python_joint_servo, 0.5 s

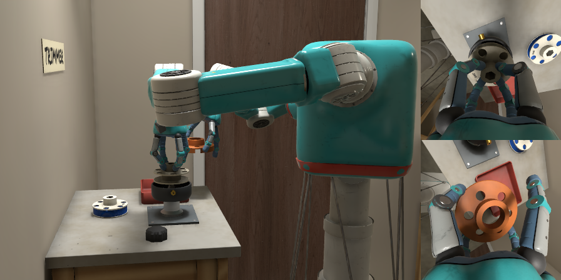R joints 56 26 -45 115 -127 95 -59, 430 -29 148, 31 34 -89, 74 -68 0, 102, tips 0 -59 123, 76 0 122, 0 56 123, -75 0 122. L joints 70 47 -61 107 -97 96 123, 430 167 131, -1 1 -100, 63 78 0, 24, tips 0 19 123, 21 0 122, 0 -19 123, -20 0 122. Torso joints 511. Base. Camera 19 1260 388, 27 -95 -16, -96 -27 0
right.servo_j([0.970, 0.459, -0.781, 2.013, -2.217, 1.666, -1.026])
right.gripper.move(0.102)
right.move_thumb(0.000, -0.059, 0.123)
right.move_index(0.076, 0.000, 0.122)
right.move_middle(0.000, 0.056, 0.123)
right.move_ring(-0.075, 0.000, 0.122)
left.servo_j([1.228, 0.816, -1.068, 1.862, -1.686, 1.680, 2.141])
left.gripper.move(0.024)
left.move_thumb(0.000, 0.019, 0.123)
left.move_index(0.021, 0.000, 0.122)
left.move_middle(0.000, -0.019, 0.123)
left.move_ring(-0.020, 0.000, 0.122)
torso.move(0.511)
base.move(0.000, 0.000, 0.000)

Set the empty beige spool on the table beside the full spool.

right.gripper.move(0.088)
right.move_thumb(0.000, -0.038, 0.124)
right.move_middle(0.000, 0.027, 0.120)
left.servo_j([1.287, 0.924, -0.998, 1.727, -1.594, 1.745, 1.923])
left.gripper.move(0.010)
left.move_thumb(0.000, 0.008, 0.118)
left.move_index(0.006, 0.000, 0.116)
left.move_middle(0.000, -0.001, 0.114)
left.move_ring(-0.004, 0.000, 0.116)
